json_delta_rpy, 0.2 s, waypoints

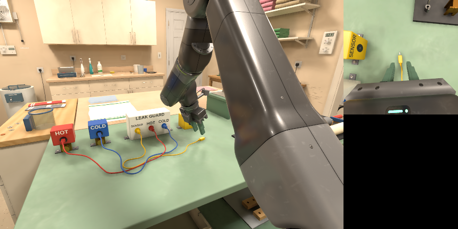R 674 -56 938, 19 -37 -91, -90 -44 0, 32. Camera -8 189 1260, 93 -17 -33, -18 -98 0

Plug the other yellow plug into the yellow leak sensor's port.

{"arm": {"position": {"x": 2.4, "y": -4.4, "z": -12.7}, "rotation": {"roll": -0.4, "pitch": -0.1, "yaw": 0.3}}}
